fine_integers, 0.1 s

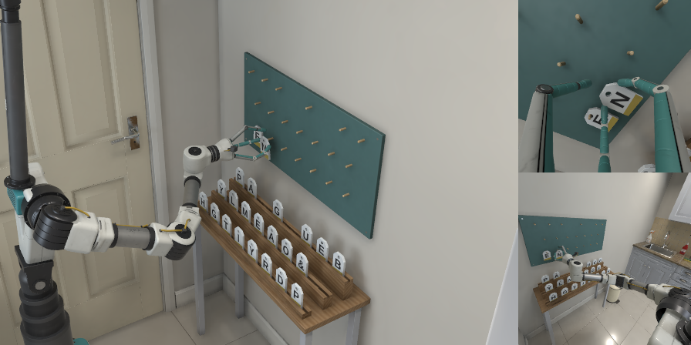R 903 57 354, 100 4 -1, -1 0 -100, 59, tips 0 -36 199, 32 17 199, -32 18 199. Base. Camera -220 -1792 1536, 44 73 -52, 86 -51 1
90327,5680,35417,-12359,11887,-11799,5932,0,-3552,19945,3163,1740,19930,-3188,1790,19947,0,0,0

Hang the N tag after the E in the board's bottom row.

90731,5754,35430,-12360,11883,-11802,4597,0,-3852,19945,1657,1726,19634,-1638,1690,19647,-14,9,0
